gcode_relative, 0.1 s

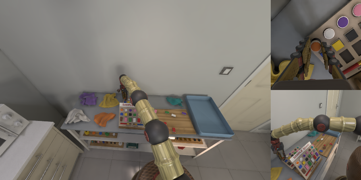R 859 113 856, 0 0 -100, -81 -59 0, 24. Base. Camera 63 175 1742, 70 -16 -69, -22 -98 0

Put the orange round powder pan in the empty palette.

G91 G1 X0.3 Y0.1 Z-3.0 A0.0 B0.0 C0.0 S19.5
